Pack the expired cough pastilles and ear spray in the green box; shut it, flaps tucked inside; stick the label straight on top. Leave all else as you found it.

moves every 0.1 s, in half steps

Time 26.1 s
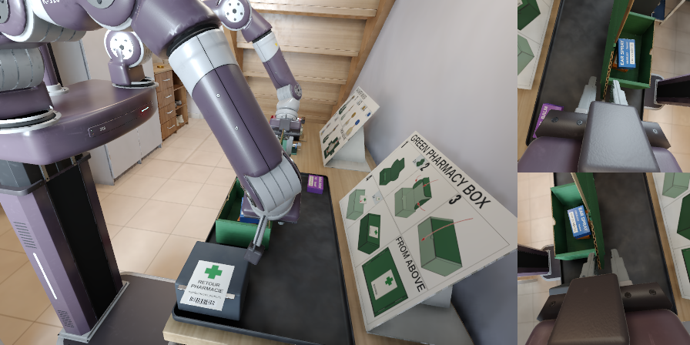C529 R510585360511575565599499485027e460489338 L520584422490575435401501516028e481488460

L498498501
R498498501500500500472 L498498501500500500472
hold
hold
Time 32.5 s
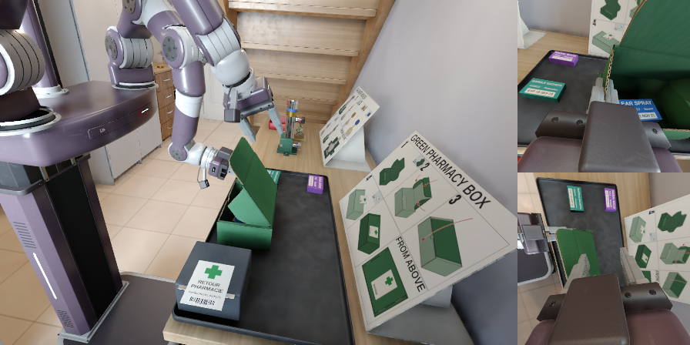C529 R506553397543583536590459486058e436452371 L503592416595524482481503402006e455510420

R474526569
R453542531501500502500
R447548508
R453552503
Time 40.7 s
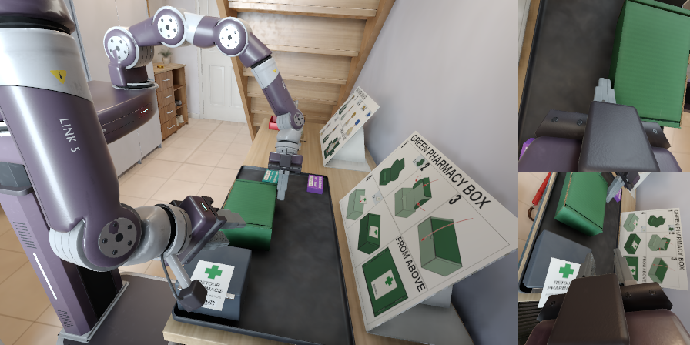C529 R489577337554550568557419515036e437486318 L521603403492582443401500515000e482503444

R447500388508480451500
R446500389508480451500
R443500391507478452500
R445502400507480455500
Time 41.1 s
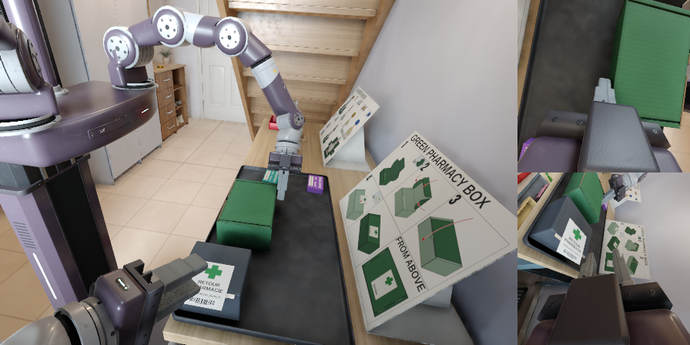C529 R480577316556529577527405516032e426505300 L521603403492582444401500515000e482503444

R463502437505488472500
R486500480503496487497
R498496504500498497500
hold
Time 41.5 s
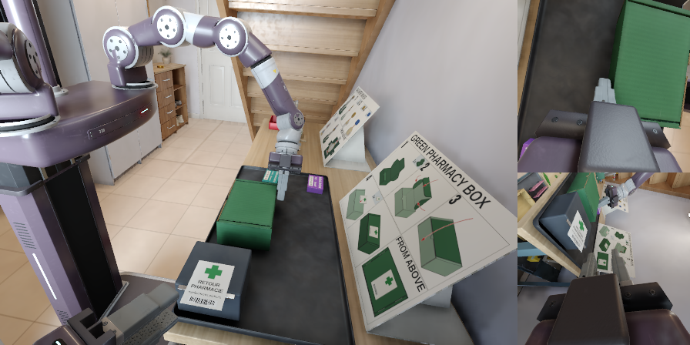C529 R474578305554517582509401514029e423515296 L521603403492582444401500515000e482503445

R500498503
hold
hold
hold
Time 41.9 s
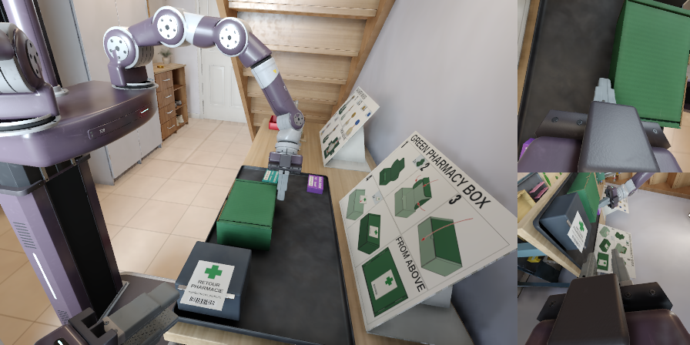C529 R474578304554517583509401514029e423515296 L521603403492582444401500515000e482503444

hold
hold
hold
R498496504
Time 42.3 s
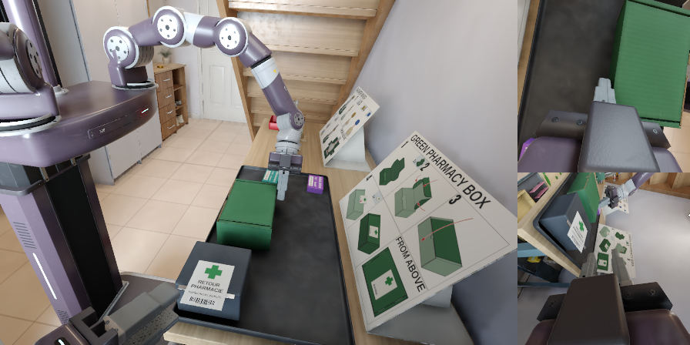C529 R474578305554517583509401514029e423515296 L521603403492582443401500515000e482503445

hold
hold
R498498504
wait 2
R495528504500502500500
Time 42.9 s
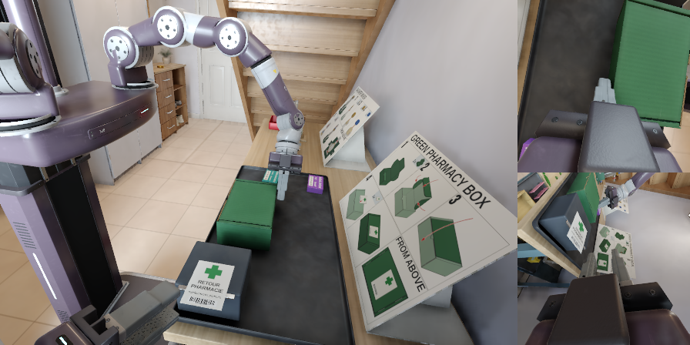C529 R474578305554517583509401514029e423515296 L521603403492582443401500515000e482503444

R492558506
R491572511500502500500
R496568514
R508552528498504501500
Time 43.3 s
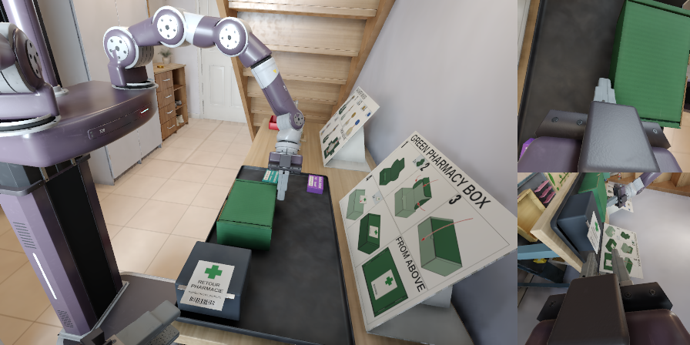C529 R473589306555517582509401514029e422527297 L521603403492582444401500515000e482503444

R521532540
R525516545
R526508543500500500500
R524504538
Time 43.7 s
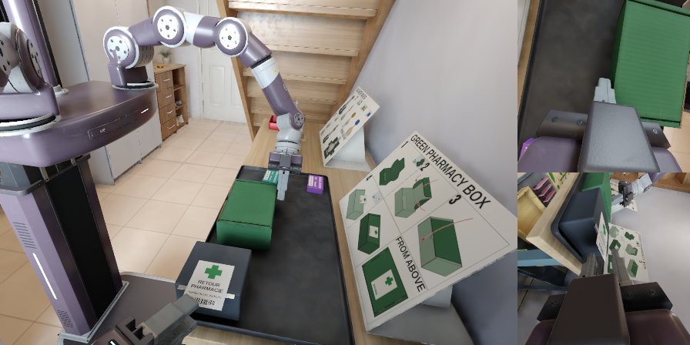C529 R478596315556517581510401514029e427528300 L521603403492582443401500515000e482503445

R519504531
R508502519
hold
hold
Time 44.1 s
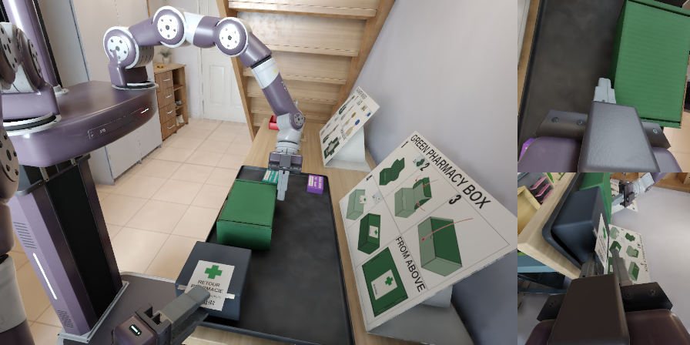C529 R480597319556517581510401514029e429528302 L521603403492582443401500515000e482503444

R498498501500500500470
hold
hold
hold
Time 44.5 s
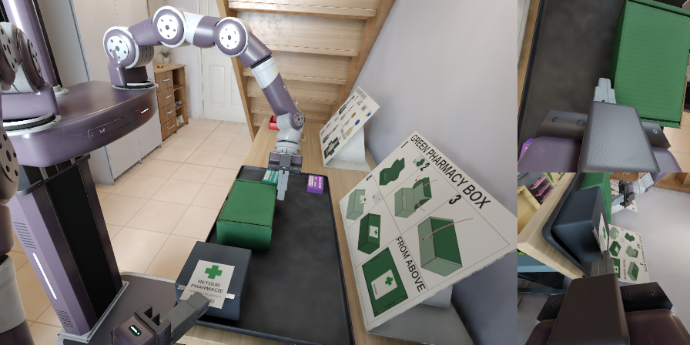C529 R480597319556517582509401514001e429528302 L521603403492582443401500515000e482503444

R498498501
hold
hold
R499468498500502506500
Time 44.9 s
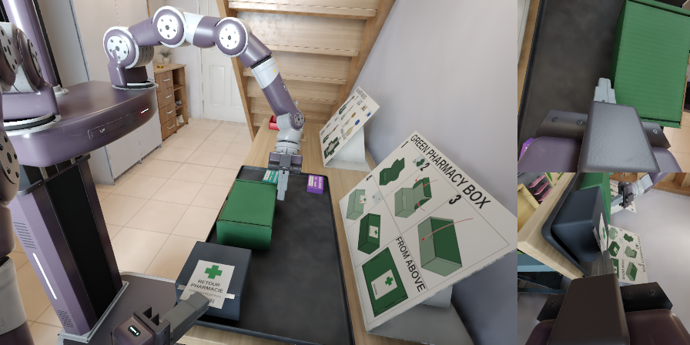C529 R480597319556516582507401514000e429529302 L521603403492582443401500515000e482503444

R500438500500504506500
R509426514500512503500
R517432533500522500500
R526440549502530499500
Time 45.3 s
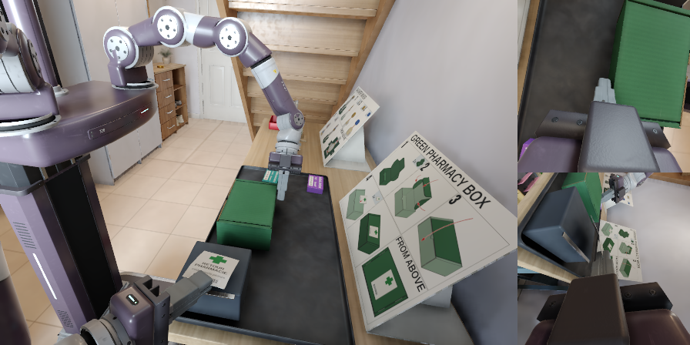C529 R482584321562517576511401513000e429513303 L521603403492582443401500515000e482503445

R532450560502536499500
R533460564502540499500
R531466568502542499500
R528474571503544497500
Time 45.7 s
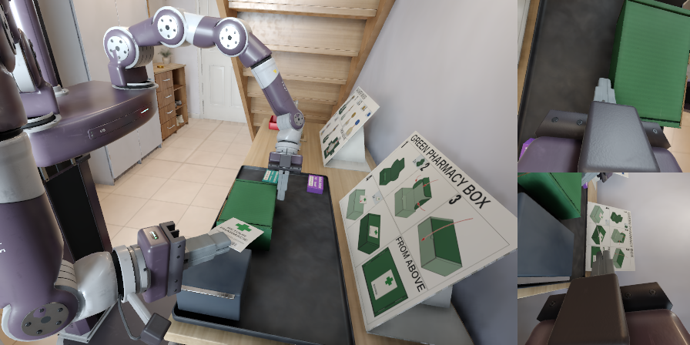C529 R489577332579516559513401510000e432499312 L521603403492582443401500515000e482503444

R523482574502546496500
R519488575500548497500
R516492575502548499500
R511498575502548499500
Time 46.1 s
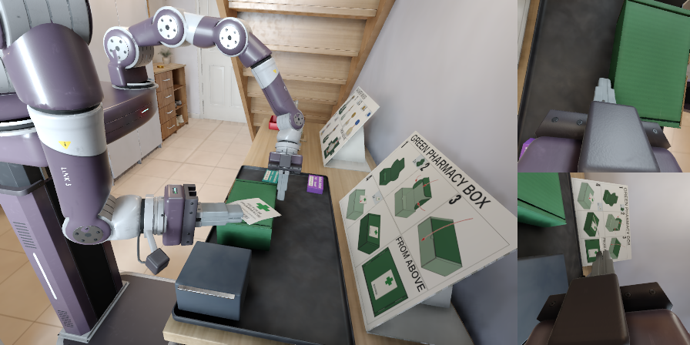C529 R494573348595515526515401503000e442496331 L521603403492582443401500515000e482503444

R505502574500548497500 L500494503
R501506575499548498500 L507470512
R496508576499546498500 L511442522500498500500
R491510576499546496500 L497426521504496499500
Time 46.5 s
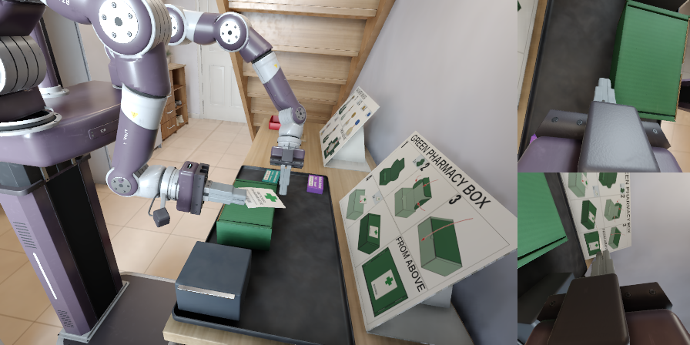C529 R495575363599515494515401499000e451499367 L523598405492582443401500514000e481499446

R486512577499546496500 L475426511510492499500
R481514576500548497500 L449434496514488501500
R478520576502548499500 L432442484517486499500
R475526579502548499500 L422448479520486499500
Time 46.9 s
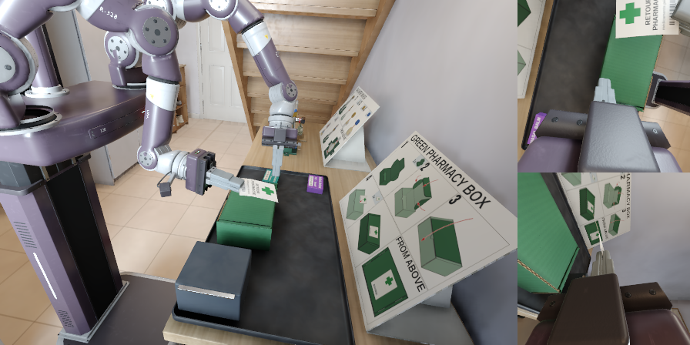C529 R492578378592512463512401496000e442503403 L514584405497587450400500506000e473480444

R473528577502544499500 L426452481518486500500
R481520552503528500500 L451470489511492501500
L479488494
R500502503501502502500
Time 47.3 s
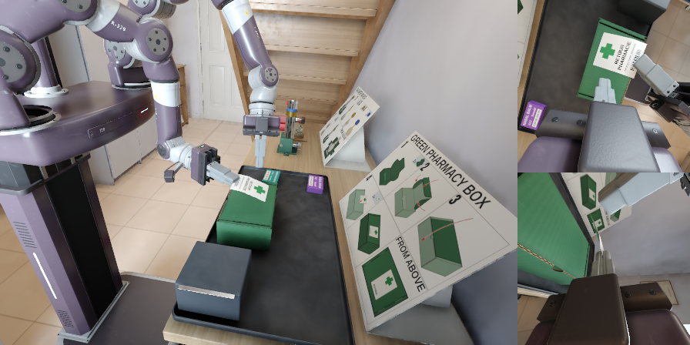C529 R489582389582512445510401493000e435507416 L504578403501590457400501499000e465470440

hold
hold
hold
hold
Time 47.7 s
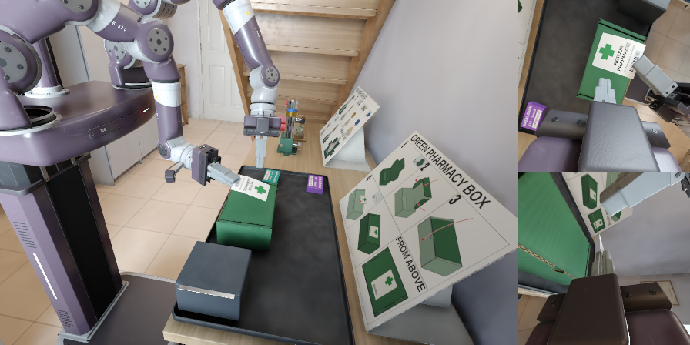C529 R489583389582512444510401493000e435507416 L504578403500591458400500500000e465470440

R497498497 L497498500
L496498498
hold
R497498497
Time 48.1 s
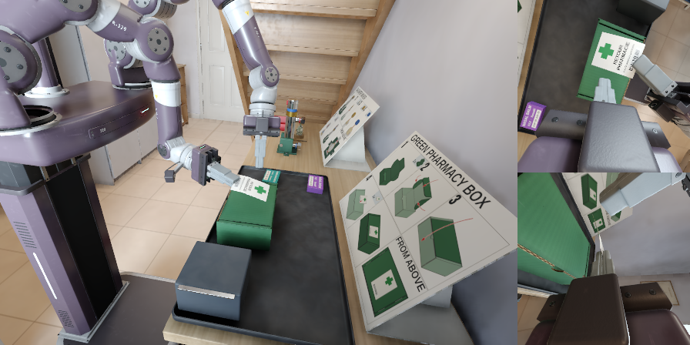C529 R489583389582513445510401493000e435507416 L504578403500591458400500500000e465469440

hold
hold
R496522501 L502514480500498500500
R494544502500498500500 L505528459
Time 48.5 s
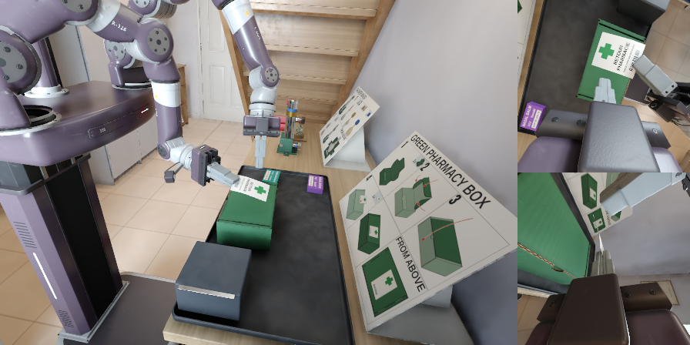C529 R489583388582512444510401493000e435509416 L504578402500591458400500500000e466470439

R494552502500496500500 L504536449500498500500
R496544501500496500500 L506536448500498500500
R496534501 L504536449500496500500
R496524501500498500500 L504536452
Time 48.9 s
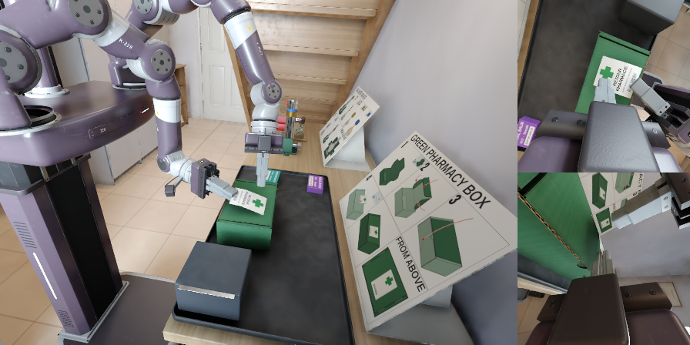C529 R488593389583512446510401494000e435518417 L506586392500591458400499498000e468478431

R496512501 L503536466
L500538482
L498532491
L499524496
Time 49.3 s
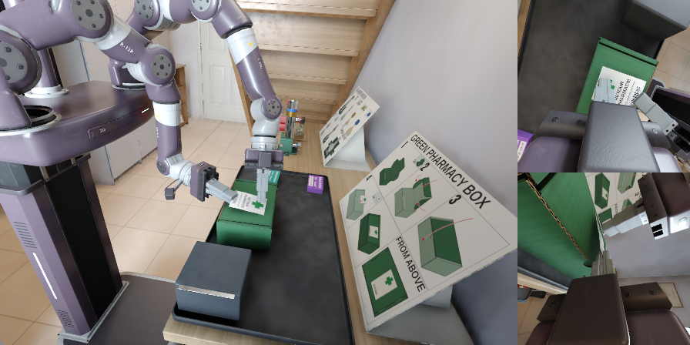C529 R488595389584512447510401494000e435520417 L506595386500591458400499497000e470485428

L500514497
L499506498
L499504498
hold
hold
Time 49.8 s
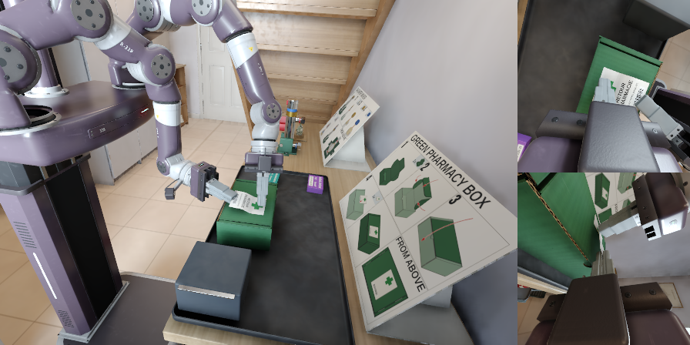C529 R488595389584512447510401494000e435520417 L506596386501591458400500497000e471487427

R497494500502500499510
R497490500502500499516
hold
R496494498
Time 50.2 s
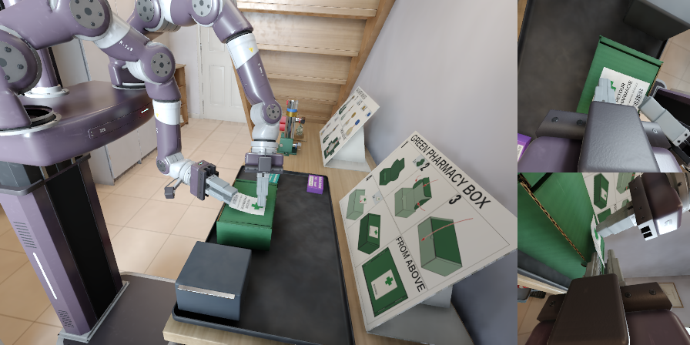C529 R488594389584512447510401493016e435519417 L506597386501591458400500497000e471487427

R489496499500496500500
R480494501500492500500
R482496500
Re510500518
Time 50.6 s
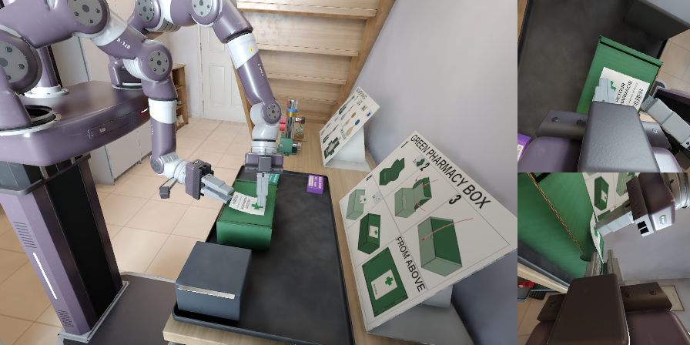C529 R485594389586512450510401494016e433518417 L506597386501591458400500497000e471487427

Re522500526
Re525502526
Re519502523 Le502502499
Re515502518
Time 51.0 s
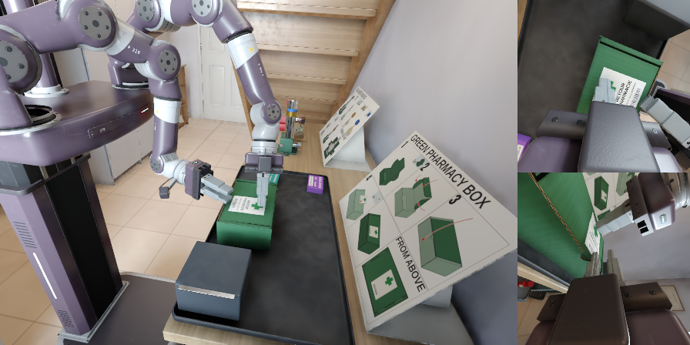C529 R485594389585512450510401494016e437518423 L506597386501591458400500497000e471487427

Re515502518 Le502502499
hold
Re513504512 Le503502497
hold
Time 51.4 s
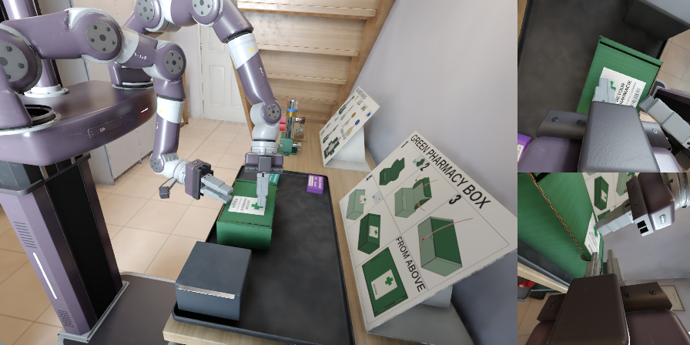C529 R485594389585512450510401494016e440518426 L506597386501591458400500497000e471487427

Re511504509 Le503502497
R491496495500494500504
R471494488500480500500
R464490478500468500503 L494496500
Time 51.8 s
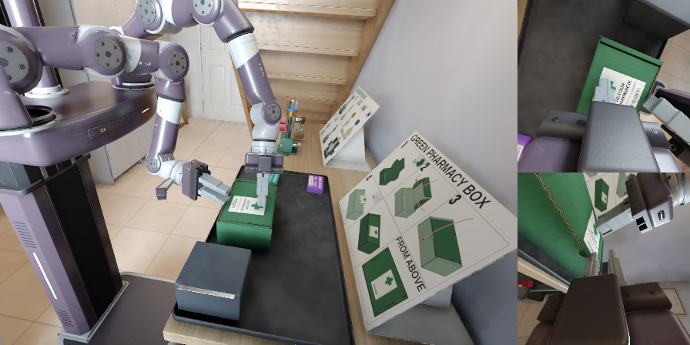C529 R483593388588513455511401494020e441519427 L506597386501591457400500497000e471487427

R471488469498460501500 L487484500
R484486469500462503500 L482476500
R492490478501472502500 L482484500
R496494485500480500500 L481498503
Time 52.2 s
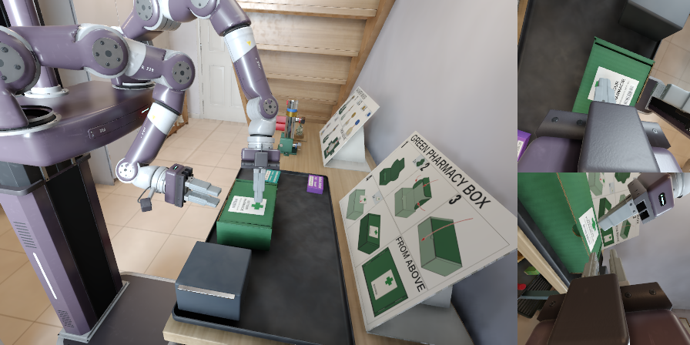C529 R479591383596515476514401497023e447524421 L504594386501590457400500497000e469483427

R495494488500484500500 L483502504
R495494488500486500503 L483502504
R501496492500486500500e526502450 L483500501e496500498
R499496490498486501504e510488431 L483500501502500499500e488502502
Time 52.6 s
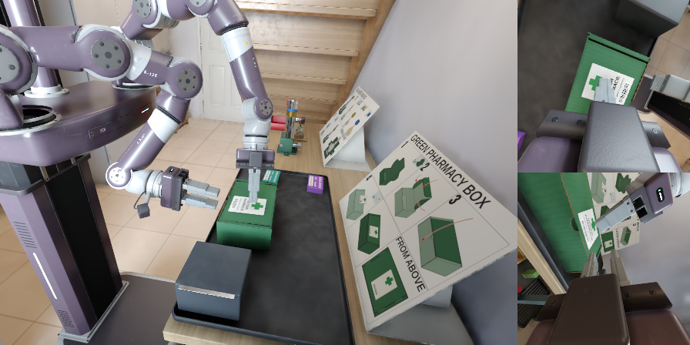C529 R478590381598516488515401499026e452526412 L501594386501591457400500497000e468482427

R496492485500484503500 L486504502e492504499
R492492481500480503500 L490508501
R492492478500478503500 L494510500
R492490478500478503500 L496512501
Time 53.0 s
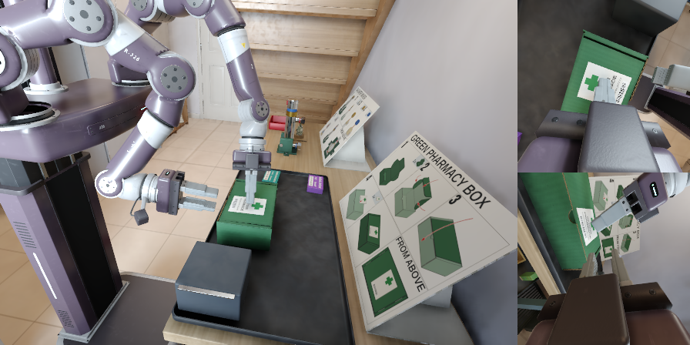C529 R478589377599517501517401501028e452521390 L499596387501591458400500497000e467483427

R492486475498474507503 L496508501
R494482468498466510500
R495474463498458510504 L496496501
R495466457498452510500 L490482501
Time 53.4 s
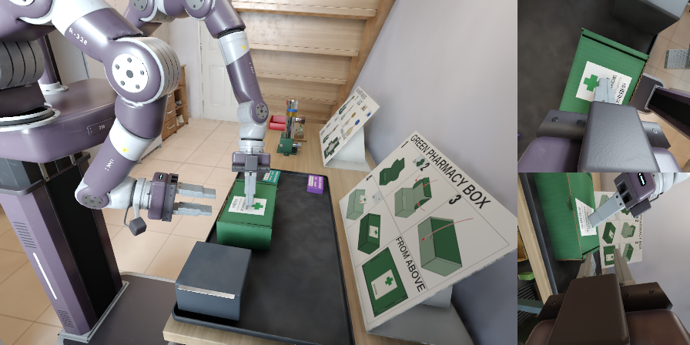C529 R477586371595523521522403505035e453513352 L499597387502591458400500497000e467484427

R493460454495450512505e396390336 L479476502
R493456451490452513500 L462486508
R492456450490452516504 L457502510
R496458449491454518500 L472516508
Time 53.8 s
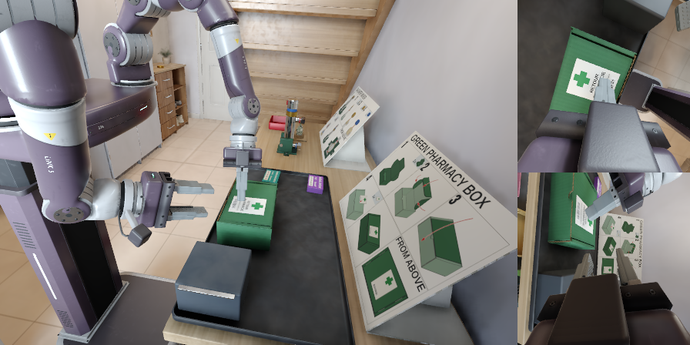C529 R476578363584530546525405516045e436491326 L493594387502591458400501497000e464480427

R500466453490460516500 L490520503
R500482472493478511500 L498512501
hold
hold
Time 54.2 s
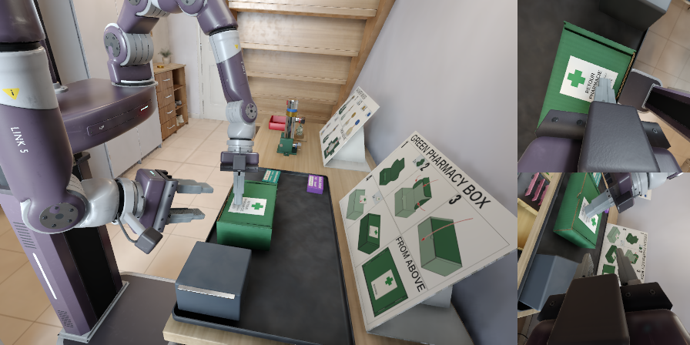C529 R476573355569539561529408526044e432482322 L491597387502591458400500497000e464482427

R498496504500498500500
hold
L498500501
hold
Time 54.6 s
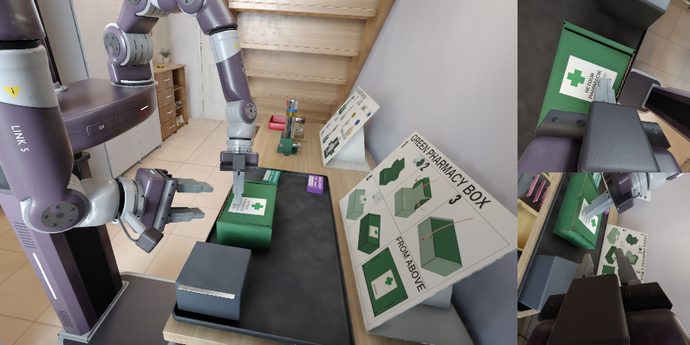C529 R476573355568539562529408526044e432482322 L491597387502591458400500497000e464482427

L498502501
L498504501
hold
hold
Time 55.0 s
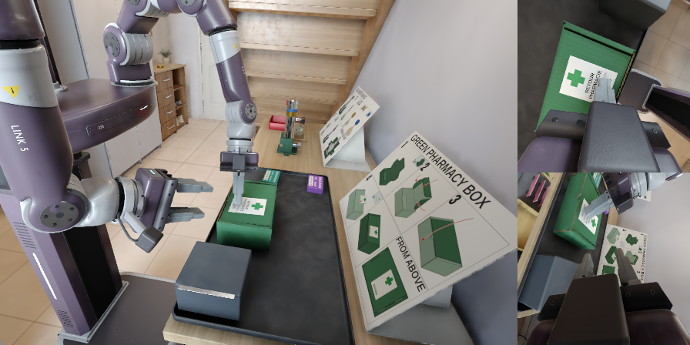C529 R476573355568539562529408526044e432482322 L491597387502591458400501497000e464483427

L496472517498500501521
L491442533498500501531
L488428552
R497498503 L483434567500500500507
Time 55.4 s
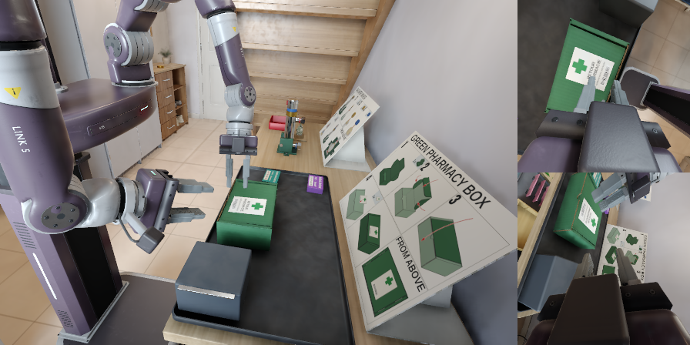C529 R476573355568539562529408526044e432482322 L490587395502590457400500497038e462474432

L480438579
L481440584500500500507
L481442584
L482448578
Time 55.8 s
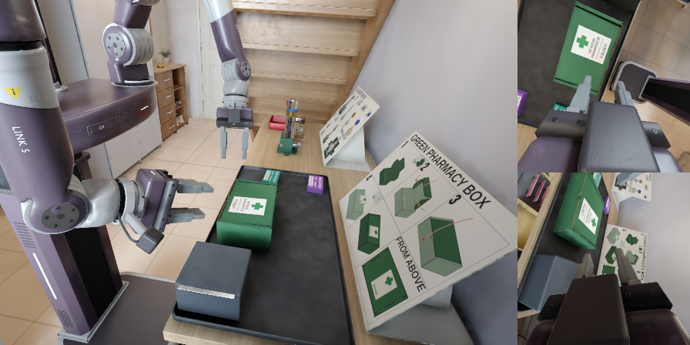C529 R476573355568539562529408526044e433482322 L486574412503590457400501496045e456462444

L486466551
L492486522
hold
hold
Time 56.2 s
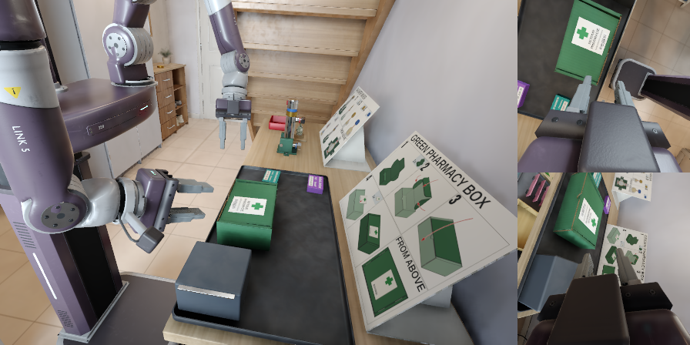C529 R476573355568539562529408526044e433482322 L485572416502591458400501497045e454458448

hold
hold
L498498504
hold
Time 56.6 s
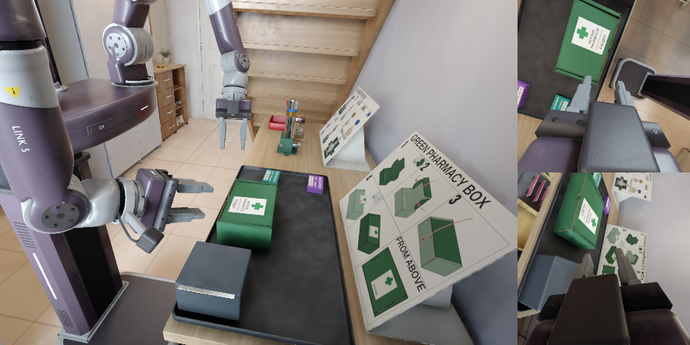C529 R476573355568539562529408526044e433482322 L485572416502591458400500497045e454458448

hold
hold
L518518469500500500484
L537538435500500500468
L545546417
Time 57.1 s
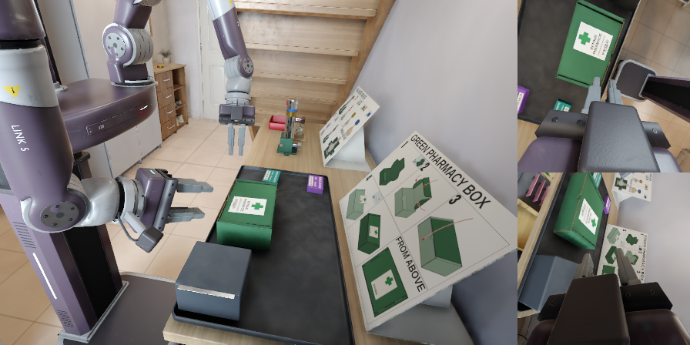C529 R476573355568539562529408526044e433482322 L488574412502591458400500497016e458462444

L545546417500500500487
L539544422
L533546430
L522548439
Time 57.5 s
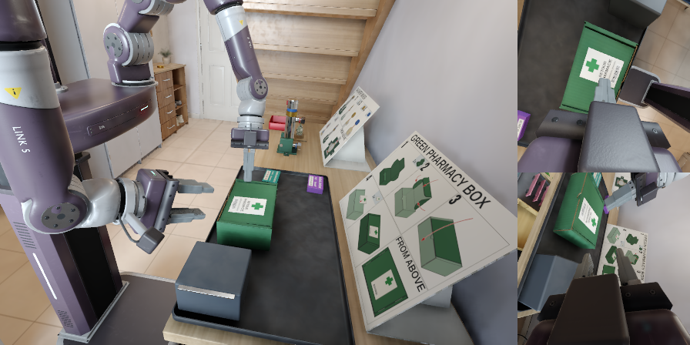C529 R476573355568539562529408526044e433482322 L498586394500591459400499497000e465474432

L511550451
L502544472
L499532490
L500520500
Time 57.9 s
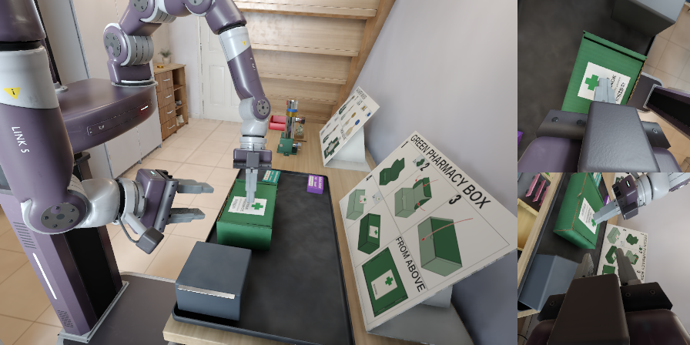C529 R476573355568539562529408526044e432482322 L499595387501591458400499497000e468483427

L498514501
L498510501
hold
L500504500
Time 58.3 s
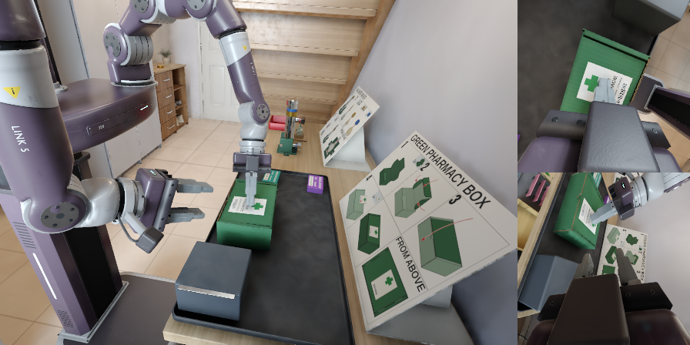C529 R476573355568539562529408526044e433482322 L499597386501591458400500497000e468484427

hold
hold
L497472515500500500521
L493442532500500500531
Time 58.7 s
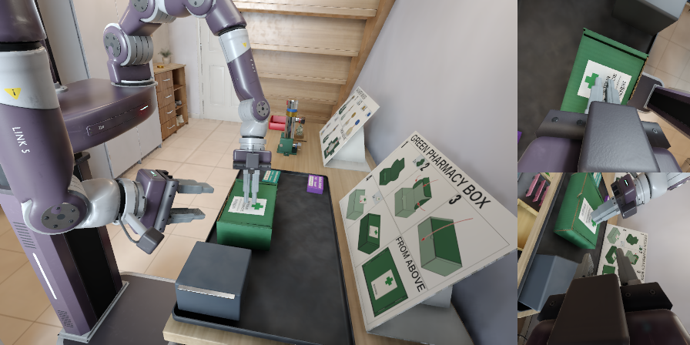C529 R476573355568539562529408526044e433482322 L499594388501591458400500497025e468483427

L488428552
L481432568500500500507
L480438579
L481442584498500501507
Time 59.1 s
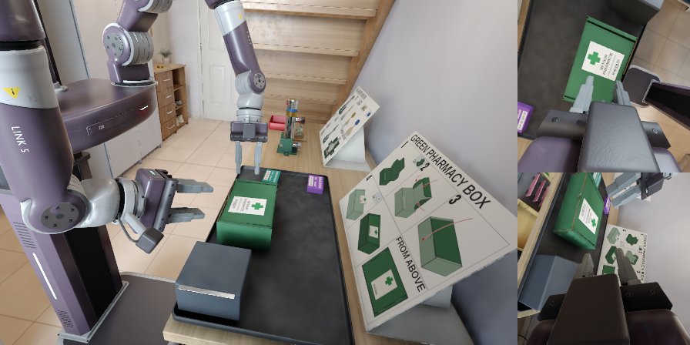C529 R476573355568539562529408526044e432482322 L497582400502591458400501496038e463469437

L480442585
L480446579
L486466551
L494486521
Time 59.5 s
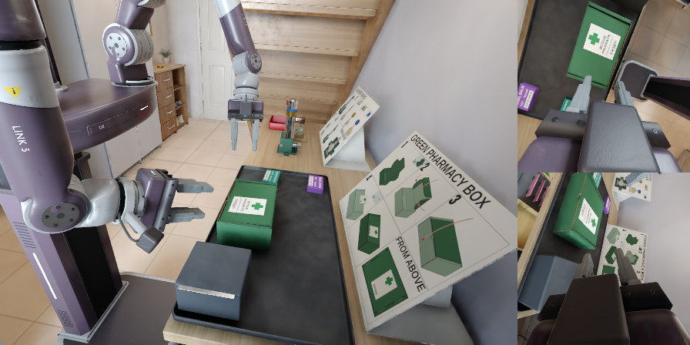C529 R476573355568539562529408526044e433482322 L493571415502590457400500496045e458460447

hold
L498500501
hold
hold
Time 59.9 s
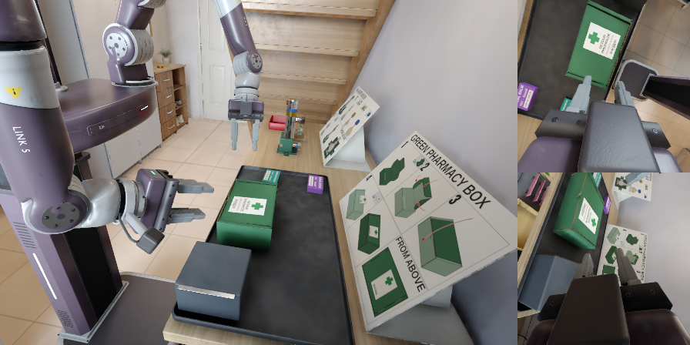C529 R476573355568539562529408526044e433482322 L493572415501591457400500497045e458460447

hold
hold
L498498501
hold
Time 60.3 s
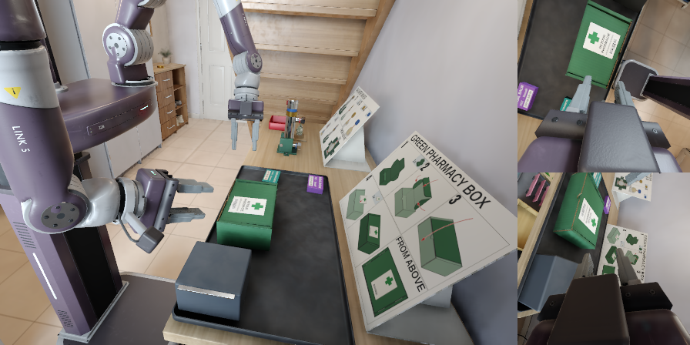C529 R476573355568539562529408526044e433482322 L493571415501591458400500497045e458460447

hold
hold
hold
hold
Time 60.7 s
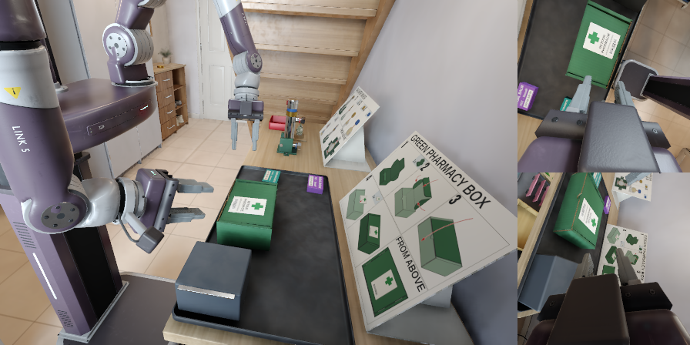C529 R476573355568539562529408526044e433482322 L493571415501591458400500497045e458459447

done
